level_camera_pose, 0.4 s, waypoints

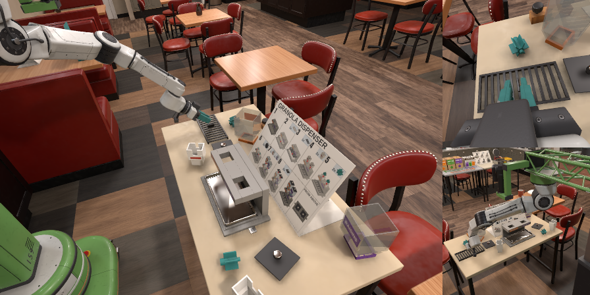R -136 719 1117, 68 69 23, 32 0 -95, 20. Base. Camera 1549, -6 63 77, 100 9 0
R466680529568569523532500405020 B500500500

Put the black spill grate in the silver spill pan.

R467687529568570523532500405020
